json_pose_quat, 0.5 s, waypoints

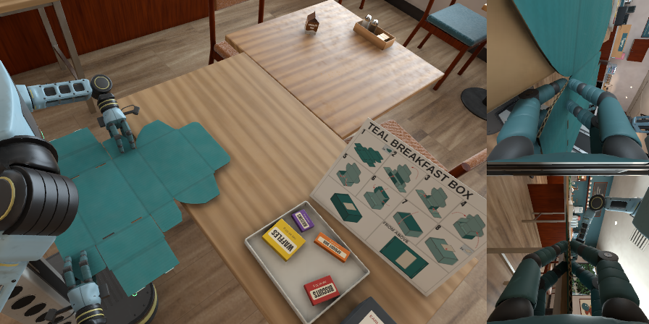R 54 -130 1, 20 98 1, 0 -1 100, 0, tips 18 -5 131, 19 8 130, -19 7 131, -19 -6 131. L 324 135 4, -10 -89 -45, 0 -45 89, 0, tips 18 7 129, 19 -7 131, -19 -13 128, -19 3 129. Base. Camera 122 -582 899, 44 41 -80, 78 -61 11
{"right": {"position": [0.054, -0.130, 0.001], "rotation": [0.072, 0.069, 0.702, 0.706], "gripper": 0.000, "thumb": [0.018, -0.005, 0.131], "index": [0.019, 0.008, 0.130], "middle": [-0.019, 0.007, 0.131], "ring": [-0.019, -0.006, 0.131]}, "left": {"position": [0.324, 0.135, 0.004], "rotation": [0.523, 0.851, -0.025, -0.044], "gripper": 0.000, "thumb": [0.018, 0.007, 0.129], "index": [0.019, -0.007, 0.131], "middle": [-0.019, -0.013, 0.128], "ring": [-0.019, 0.003, 0.129]}, "base": [0.000, 0.000, 0.000]}

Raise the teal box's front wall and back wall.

{"right": {"position": [0.055, -0.131, 0.020], "rotation": [0.020, 0.121, 0.708, 0.696], "thumb": [0.018, 0.009, 0.124], "index": [0.019, -0.012, 0.119], "middle": [-0.019, -0.015, 0.119], "ring": [-0.019, 0.016, 0.118]}, "left": {"position": [0.323, 0.136, 0.019], "rotation": [0.522, 0.852, -0.044, -0.014], "thumb": [0.019, -0.005, 0.123], "index": [0.019, 0.014, 0.118], "middle": [-0.019, -0.008, 0.127], "ring": [-0.019, -0.012, 0.120]}}
